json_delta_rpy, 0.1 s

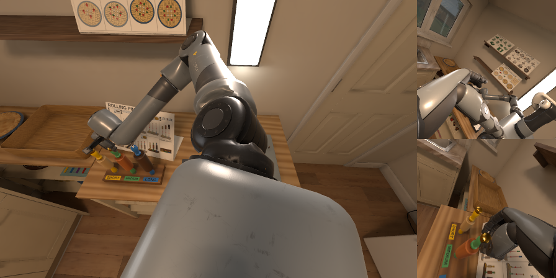R 579 -267 291, -1 2 -100, 98 -20 -1, 18, tips 15 30 123, 25 66 124, 6 64 124, -13 41 64. L 168 294 835, -27 -93 -24, -96 28 -1, 96, tips 17 13 122, 29 -106 123, 6 -107 125, -18 -107 121. Base. Head -71 54. Camera 73 -70 835, 19 -56 -81, -95 -32 0

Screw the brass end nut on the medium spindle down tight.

{"right": {"position": {"x": -0.4, "y": 0.2, "z": 0.0}, "rotation": {"roll": -0.1, "pitch": -0.1, "yaw": -5.9}, "grip": 0.03, "thumb": {"thumb_x": 0.6, "thumb_y": 2.7, "thumb_z": -1.6}, "index": {"index_x": 0.0, "index_y": -1.1, "index_z": -0.6}, "middle": {"middle_x": 0.0, "middle_y": -1.0, "middle_z": -0.5}, "ring": {"ring_x": 0.0, "ring_y": 0.0, "ring_z": -1.3}}}
